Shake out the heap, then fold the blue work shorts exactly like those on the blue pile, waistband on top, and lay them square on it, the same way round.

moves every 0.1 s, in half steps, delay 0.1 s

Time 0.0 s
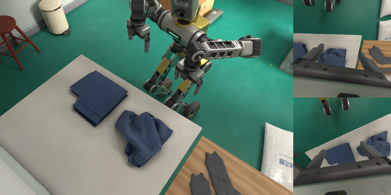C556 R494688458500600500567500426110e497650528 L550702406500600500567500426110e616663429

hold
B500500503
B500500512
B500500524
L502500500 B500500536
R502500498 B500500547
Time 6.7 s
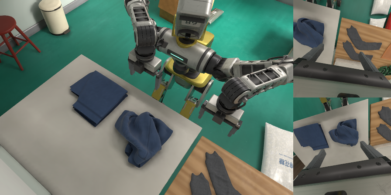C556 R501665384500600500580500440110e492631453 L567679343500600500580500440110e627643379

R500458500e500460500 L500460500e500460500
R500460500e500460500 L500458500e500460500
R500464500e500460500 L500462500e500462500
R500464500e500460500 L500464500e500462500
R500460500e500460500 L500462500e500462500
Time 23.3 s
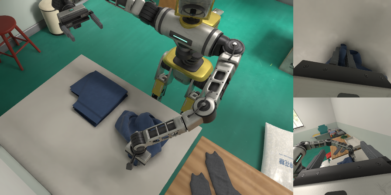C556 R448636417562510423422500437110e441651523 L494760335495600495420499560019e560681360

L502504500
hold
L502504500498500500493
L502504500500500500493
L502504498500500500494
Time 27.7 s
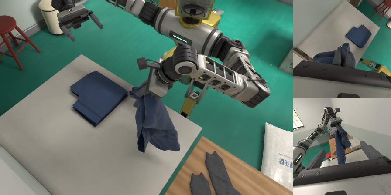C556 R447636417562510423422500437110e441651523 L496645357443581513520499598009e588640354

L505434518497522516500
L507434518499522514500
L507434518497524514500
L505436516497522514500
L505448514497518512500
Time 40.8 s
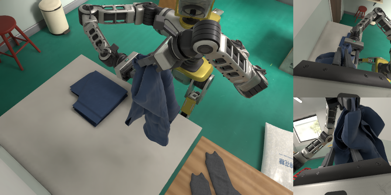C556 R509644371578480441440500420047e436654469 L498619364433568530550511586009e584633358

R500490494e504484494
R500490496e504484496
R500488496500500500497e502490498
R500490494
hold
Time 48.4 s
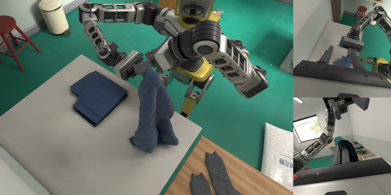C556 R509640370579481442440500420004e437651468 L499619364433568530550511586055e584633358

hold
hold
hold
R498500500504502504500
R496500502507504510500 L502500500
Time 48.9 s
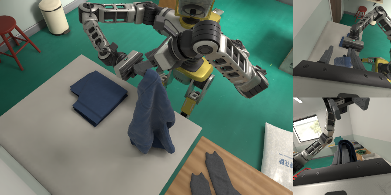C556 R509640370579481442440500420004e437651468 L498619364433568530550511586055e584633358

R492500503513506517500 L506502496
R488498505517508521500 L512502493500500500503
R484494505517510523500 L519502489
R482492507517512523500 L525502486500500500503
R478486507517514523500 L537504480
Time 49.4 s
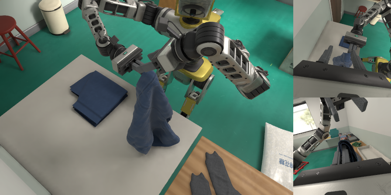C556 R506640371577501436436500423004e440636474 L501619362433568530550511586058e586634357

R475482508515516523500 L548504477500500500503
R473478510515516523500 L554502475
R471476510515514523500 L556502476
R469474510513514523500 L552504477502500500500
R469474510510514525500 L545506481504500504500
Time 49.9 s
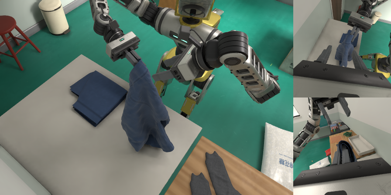C556 R499635373564527428426495433004e451616484 L514620356433568530550511586064e596637355

R469472510510512527500e545458523 L539510486507498510500
R469470510508510527500e537470516 L535514488513498515503
R469468510508508529500e533474512 L533522488515500517500
R469466510508508529500e532478508 L531530488515500519500
R467464510506508528500e530480506 L531538490515498519500
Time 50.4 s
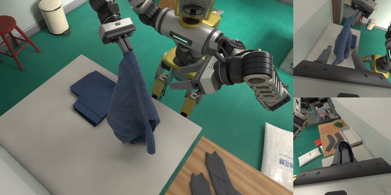C556 R491628376547548426422482439004e463605489 L525623352426557535548508588064e608647353

R465464512506508530500e526484502 L531544492513498519500
R463460512506508530500e522486497 L530552494513498519500
R465458510506508528500e520488493 L528558494515498519500
R465456510508508529500e515492487 L528564494515500517500
R463454510508508529500e511494483 L526568496515500517500
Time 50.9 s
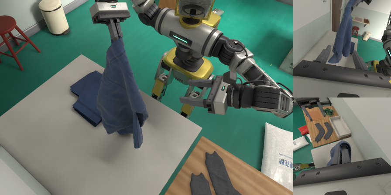C556 R481617379525564427425465444004e470600489 L533637349416537540544505590067e627662356

R461452510506508528500e509496481 L524574498515498519500
R463454510506506528500e508498476 L522574497513498519500
R469460508507506522500e506500476 L518562499511500515500
R478470505505504516500e503502480 L512546501507500508500
R486484503501502510500 L506524500504500504500
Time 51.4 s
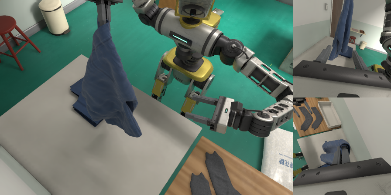C556 R471605382503573431432451445004e472599483 L539656348411517542543500590067e643669367

L502508500
hold
hold
hold
hold
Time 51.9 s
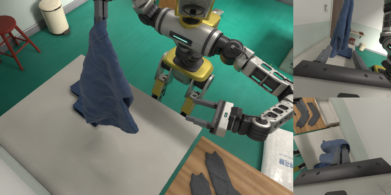C556 R469603382499573432434449445004e473600482 L540659348411515542543500591067e644669368

hold
hold
hold
hold
hold
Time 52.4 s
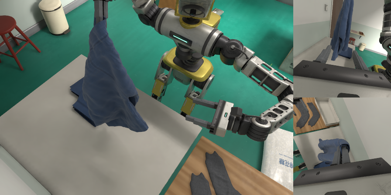C556 R469603382499573432434449445004e473600482 L540659348411515542543500590067e644669368

hold
hold
hold
hold
hold
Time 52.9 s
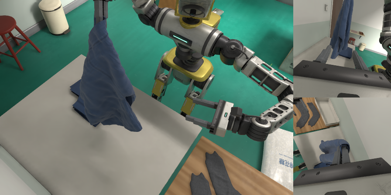C556 R469603382499573432434449445004e473600482 L540659348411515542543500590067e644669368

hold
hold
hold
hold
hold
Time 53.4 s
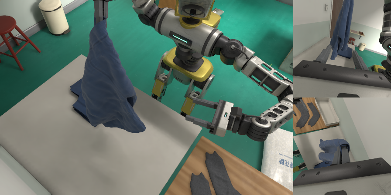C556 R469603382499573432434449445004e473600482 L540659348411515542543500590067e644669368

hold
hold
hold
hold
hold
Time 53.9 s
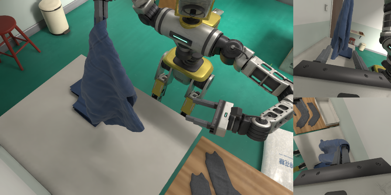C556 R469603382499573432434449445004e473600482 L540659348411515542543500590067e644669368

hold
hold
hold
hold
hold
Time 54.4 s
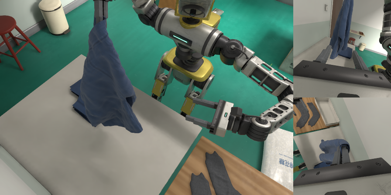C556 R469603382499573432434449445004e473600482 L540659348411515542543500590067e644669368

hold
hold
hold
hold
hold
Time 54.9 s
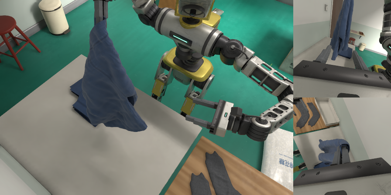C556 R469603382499573432434449445004e473600482 L540659348411515542543500590067e644669368

hold
hold
hold
hold
hold
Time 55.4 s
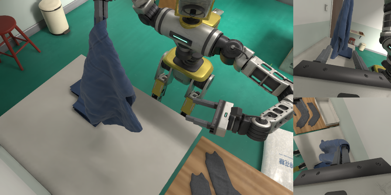C556 R469603382499573432434449445004e473600482 L540659348411515542543500590067e644669368

hold
hold
hold
hold
hold
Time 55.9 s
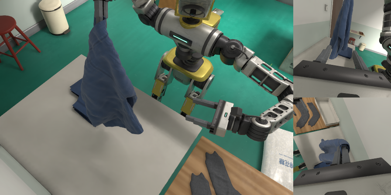C556 R469603382499573432434449445004e473600482 L540659348411515542543500590067e644669368

hold
hold
hold
hold
hold
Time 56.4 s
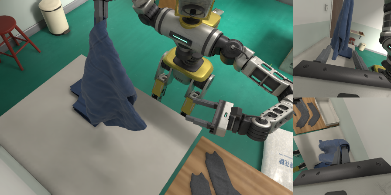C556 R469603382499573432434449445004e473600482 L540659348411515542543500590067e644669368

hold
hold
hold
hold
hold
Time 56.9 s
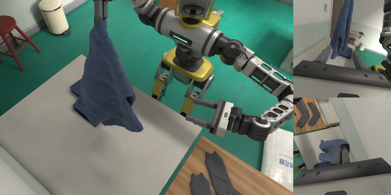C556 R469603382499573432434449445004e473600482 L540659348411515542543500590067e644669368

hold
hold
hold
hold
hold
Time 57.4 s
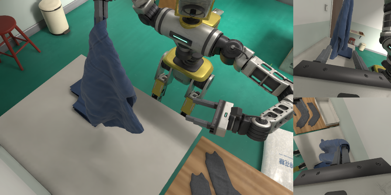C556 R469603382499573432434449445004e473600482 L540659348411515542543500590067e644669368

hold
hold
hold
hold
hold
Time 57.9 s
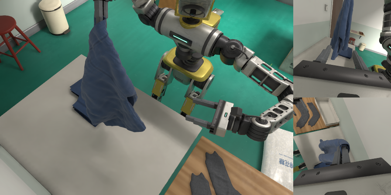C556 R469603382499573432434449445004e473600482 L540659348411515542543500590067e644669368

hold
hold
hold
hold
hold
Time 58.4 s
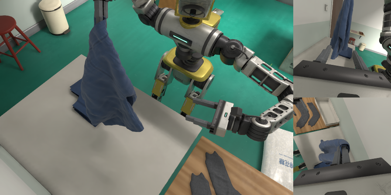C556 R469603382499573432434449445004e473600482 L540659348411515542543500590067e644669368

hold
hold
hold
hold
hold
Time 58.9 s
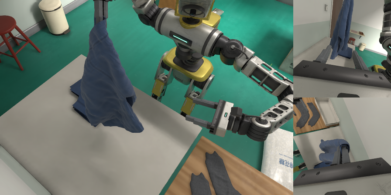C556 R469603382499573432434449445004e473600482 L540659348411515542543500590067e644669368

hold
hold
hold
hold
hold
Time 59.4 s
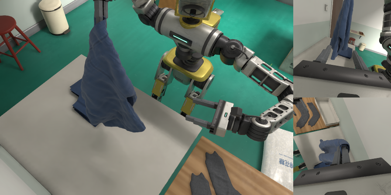C556 R469603382499573432434449445004e473600482 L540659348411515542543500590067e644669368

hold
hold
hold
hold
hold
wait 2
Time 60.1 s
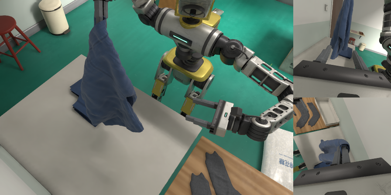C556 R469603382499573432434449445004e473600482 L540659348411515542543500590067e644669368

hold
hold
hold
hold
hold
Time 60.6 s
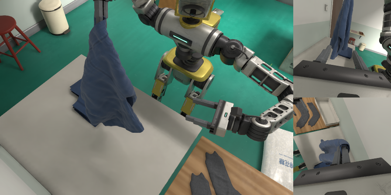C556 R469603382499573432434449445004e473600482 L540659348411515542543500590067e644669368

hold
hold
hold
hold
hold
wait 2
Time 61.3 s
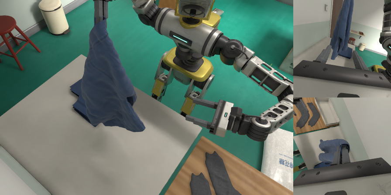C556 R469603382499573432434449445004e473600482 L540659348411515542543500590067e644669368

hold
R500500500500496506500
R500500498501492510500e495504492
R498500498505486516500
R496500498507482520500e489510477
R498498498507482522500
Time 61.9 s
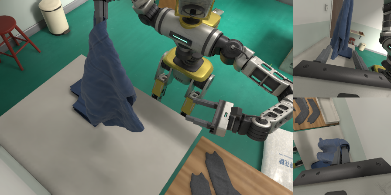C556 R469604382498575433441445440004e472600480 L540659348411515542543500590067e644669368

R496500498507482522500
R498500498506482524500
R498500498506482524500
R498498496507482522500
R498498498507482522500
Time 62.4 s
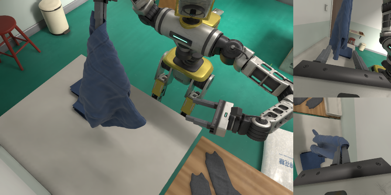C556 R468604381493578438466439428004e472601475 L540659348411515542543500590067e644669368

R498500498507480522500
R498500498509480523500
R496500496509482523500
R496498496507482522500
R498498498507482522500
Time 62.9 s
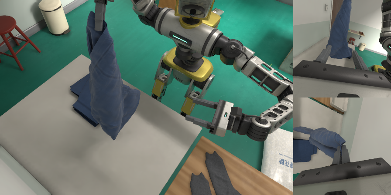C556 R467604380487580442493441420004e474601471 L540659348411515542543500590067e644669368

R498498498507482522500
R496498498506482524500
R496498498506482524500
R498498498507480522500
R498498496507480522500
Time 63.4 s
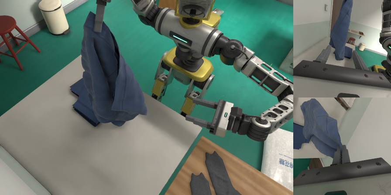C556 R466604379479580444520448417004e476601469 L540659348411515542543500590067e644669368

R496498496507482522500
R496498496507482522500
R498498496507482522500
R498500496507482522500
R498498496507482522500
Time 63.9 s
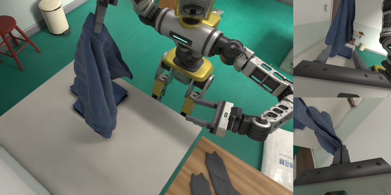C556 R465604378472579445545460420004e477601468 L540659348411515542543500590067e644669368

R496496498507482522500
R498498498507482522500
R498498496506482524500
R496496496506482524500
R496496496509480523500
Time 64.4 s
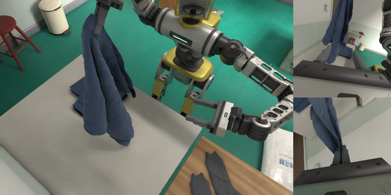C556 R465604377464575445565477427004e478601468 L540659348411515542543500590067e644669368

R498498496509480523500
R498498496507482522500
R498498498505486518500
R498498498503490512500
R500498500502494506500
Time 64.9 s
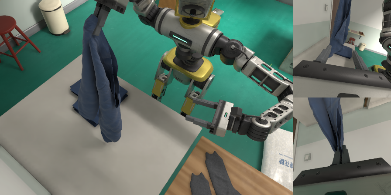C556 R464603375459572444579497439004e477601468 L540659348411515542543500590067e644669368

R500498500
hold
hold
hold
hold
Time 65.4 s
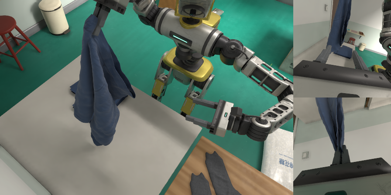C556 R464603375459571443581500441004e477601468 L540659348411515542543500590067e644669368

hold
hold
hold
hold
hold
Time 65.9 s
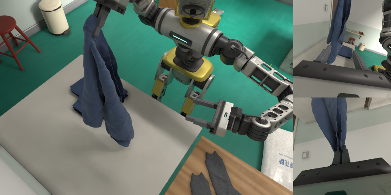C556 R464603375459571443581500441004e477601468 L540659348411515542543500590067e644669368

hold
hold
hold
hold
hold
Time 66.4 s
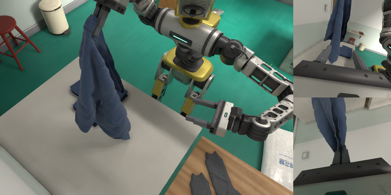C556 R464603375459571443581500441004e477601468 L540659348411515542543500590067e644669368

hold
hold
hold
hold
hold
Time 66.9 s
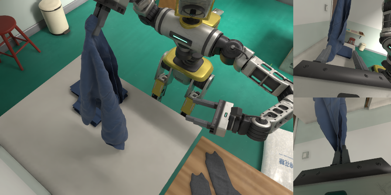C556 R464603375459571443581500441004e477601468 L540659348411515542543500590067e644669368

hold
hold
hold
hold
hold
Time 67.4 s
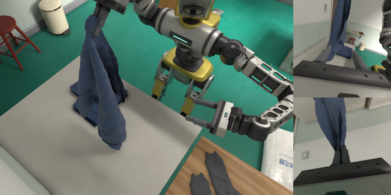C556 R464603375459571443581500441004e477601468 L540659348411515542543500590067e644669368

hold
hold
hold
hold
hold
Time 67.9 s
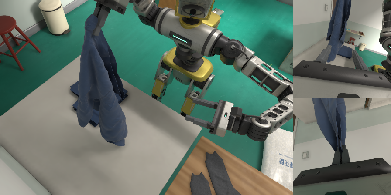C556 R464603375459571443581500441004e477601468 L540659348411515542543500590067e644669368

hold
hold
hold
hold
hold
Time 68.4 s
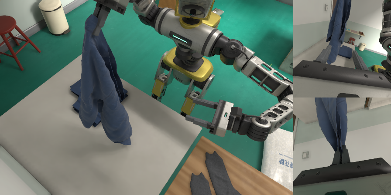C556 R464603375459571443581500441004e477601468 L540659348411515542543500590067e644669368

hold
hold
hold
hold
hold
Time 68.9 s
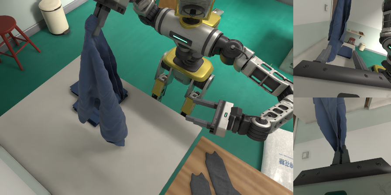C556 R464603375459571443581500441004e477601468 L540659348411515542543500590067e644669368

hold
hold
hold
hold
hold
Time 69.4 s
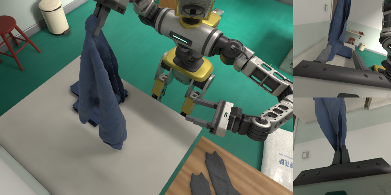C556 R464603375459571443581500441004e477601468 L540659348411515542543500590067e644669368

hold
hold
hold
hold
hold
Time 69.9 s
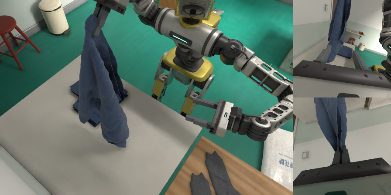C556 R464603375459571443581500441004e477601468 L540659348411515542543500590067e644669368

hold
hold
hold
hold
hold
